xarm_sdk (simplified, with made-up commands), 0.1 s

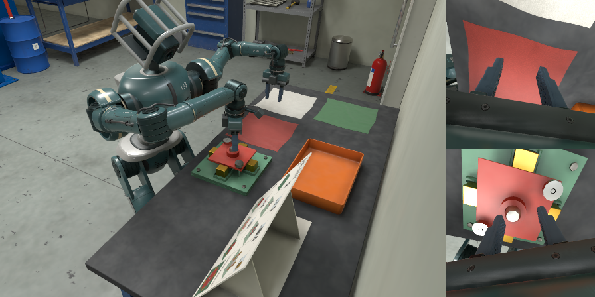R 352 108 130, 1 0 -100, 74 -67 0, 48. L 182 506 112, 3 -8 -100, 94 34 0, 50. Base. Camera 1071 -571 819, -61 53 -58, 66 75 -1
right.set_servo_cartesian([351.6, 108.4, 129.8, 179.7, -0.3, 47.7])
right.set_gripper_position(374)
left.set_servo_cartesian([181.8, 506.0, 111.8, 179.9, 4.6, 109.7])
left.set_gripper_position(387)
base.move(0.0, 0.0, 0.0)

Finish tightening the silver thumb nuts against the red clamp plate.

right.set_servo_cartesian([375.2, 96.7, 128.8, 179.7, -0.4, 55.6])
left.set_servo_cartesian([181.7, 505.6, 111.7, 179.9, 4.6, 109.7])
